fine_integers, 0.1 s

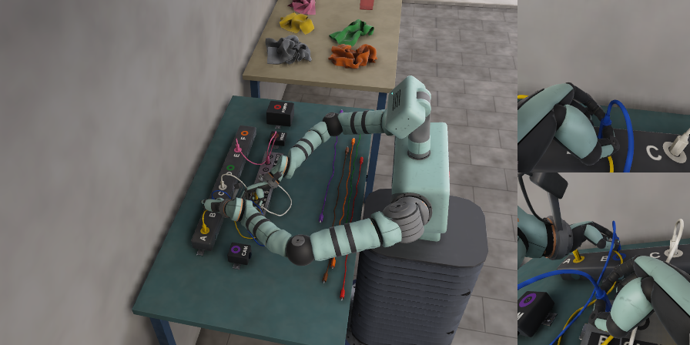R 590 81 930, 4 85 -53, 99 -8 -6, 3, tips 13 27 90, 17 48 92, 6 38 52. L 729 75 941, 29 -75 -59, -94 -34 -2, 3, tips 15 -28 90, 15 -49 92, 6 -38 52. Base. Camera 200 1240 2275, 21 -69 -69, -97 -24 -5
58952,8131,92965,-16949,-15043,-8743,324,1343,2719,9005,1668,4787,9225,554,3820,5219,72866,7520,94107,19818,-14018,10266,329,1460,-2762,9025,1524,-4946,9177,573,-3757,5247,0,0,0

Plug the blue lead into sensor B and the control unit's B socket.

58935,8093,92972,-16933,-15011,-8767,0,1545,3817,8555,1755,3689,8575,556,3823,5212,72862,7567,94166,19826,-14012,10274,0,1592,-4321,8092,1866,-3351,8147,573,-3760,5239,-2,9,1
